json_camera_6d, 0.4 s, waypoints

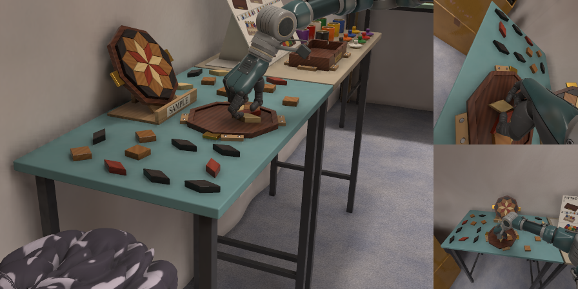R 68 -70 1341, 0 80 60, -73 41 -55, 14, tips 17 26 107, 17 65 109, 6 45 62, -10 42 56, -22 41 51. Base. Camera 479, 1 -92 -39
{"arm": {"position": [0.068, -0.070, 1.341], "rotation": [0.684, 0.441, -0.581, -0.730, 0.409, -0.548], "gripper": 0.014, "thumb": [0.017, 0.026, 0.107], "index": [0.017, 0.065, 0.109], "middle": [0.006, 0.045, 0.062], "ring": [-0.010, 0.042, 0.056], "little": [-0.022, 0.041, 0.051]}, "base": [0.000, 0.000, 0.000]}

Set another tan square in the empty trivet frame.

{"arm": {"position": [0.076, -0.096, 1.360], "rotation": [0.597, 0.451, -0.664, -0.802, 0.357, -0.478], "gripper": 0.032, "thumb": [0.015, 0.014, 0.109], "index": [0.015, 0.080, 0.110], "middle": [0.007, 0.043, 0.072], "ring": [-0.010, 0.040, 0.062], "little": [-0.021, 0.039, 0.056]}, "base": [0.000, 0.000, 0.000]}
